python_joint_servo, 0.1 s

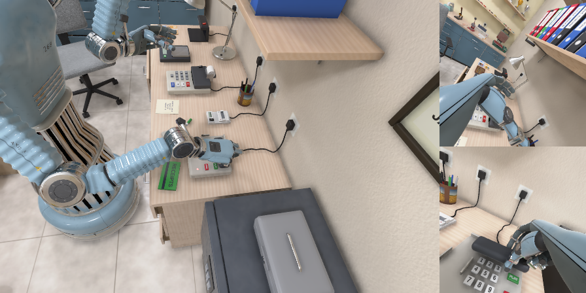R joints 44 27 -26 84 32 -52 28, 674 -46 73, -8 25 -97, 97 24 -1, 35, tips 16 64 127, 26 116 127, 7 116 127, -9 61 60, -22 62 52. L joints 137 30 -134 143 81 -103 -89, 447 237 331, 97 12 -23, 16 -97 16, 108, tips 16 -23 126, 25 -155 127, 7 -155 127, -11 -156 122, -28 -156 103. Torso joints 270. Camera 622 -536 759, 5 61 -79, 99 7 11
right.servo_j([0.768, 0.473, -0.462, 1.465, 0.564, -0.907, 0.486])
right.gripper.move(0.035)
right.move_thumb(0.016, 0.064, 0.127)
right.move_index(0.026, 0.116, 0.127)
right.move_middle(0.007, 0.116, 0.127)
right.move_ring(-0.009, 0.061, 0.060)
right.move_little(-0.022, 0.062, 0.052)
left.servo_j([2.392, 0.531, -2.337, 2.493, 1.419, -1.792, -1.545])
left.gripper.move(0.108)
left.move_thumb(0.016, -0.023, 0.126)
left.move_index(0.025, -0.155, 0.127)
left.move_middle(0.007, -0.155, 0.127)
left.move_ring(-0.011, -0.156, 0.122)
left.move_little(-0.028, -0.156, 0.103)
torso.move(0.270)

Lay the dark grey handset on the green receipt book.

right.servo_j([0.681, 0.514, -0.439, 1.659, 0.469, -0.975, 0.564])
right.gripper.move(0.020)
right.move_thumb(0.017, 0.079, 0.125)
right.move_index(0.025, 0.104, 0.125)
right.move_middle(0.006, 0.105, 0.125)
right.move_ring(-0.010, 0.061, 0.060)
right.move_little(-0.021, 0.062, 0.051)
left.servo_j([2.392, 0.530, -2.336, 2.494, 1.420, -1.792, -1.543])
